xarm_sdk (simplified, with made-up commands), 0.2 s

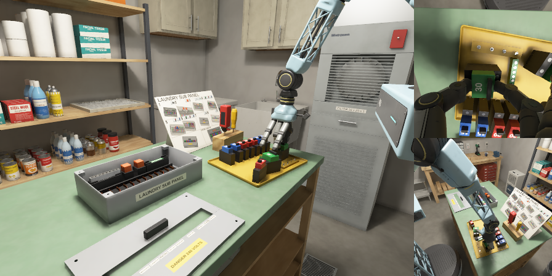R 462 -420 81, 1 4 -100, 23 97 4, 36, tips 0 -31 175, 30 121 160, 0 28 177, -30 121 160. Camera 252 626 424, 47 -82 -31, -86 -50 1
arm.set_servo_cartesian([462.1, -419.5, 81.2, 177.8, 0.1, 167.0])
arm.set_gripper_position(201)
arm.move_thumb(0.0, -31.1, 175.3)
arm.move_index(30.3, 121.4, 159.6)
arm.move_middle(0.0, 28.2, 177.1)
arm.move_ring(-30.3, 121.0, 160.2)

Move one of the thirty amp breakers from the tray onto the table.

arm.set_servo_cartesian([462.2, -419.8, 89.5, 177.8, 0.1, 167.0])
arm.set_gripper_position(112)
arm.move_thumb(0.0, 2.4, 160.9)
arm.move_index(30.3, 113.5, 165.5)
arm.move_middle(0.0, -19.2, 152.2)
arm.move_ring(-30.3, 113.2, 166.1)
